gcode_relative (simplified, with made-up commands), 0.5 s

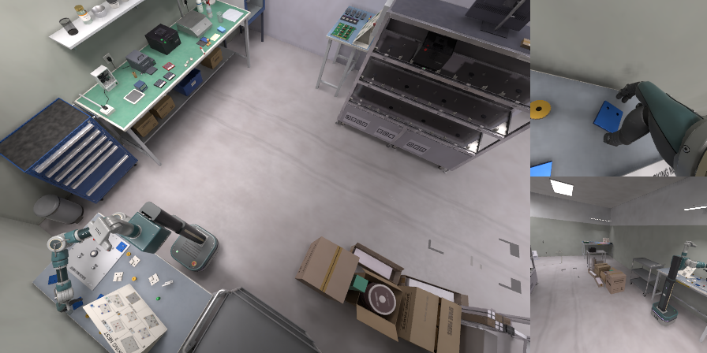R 672 -240 889, -1 -1 -100, 90 -43 0, 76, tips 15 1 125, 24 92 125, 6 92 126, -10 40 66, -21 39 59. Base. Camera -134 765 2585, -36 -21 -91, -52 85 1

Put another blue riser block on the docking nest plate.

G91 G1 X-0.3 Y0.3 Z-19.7
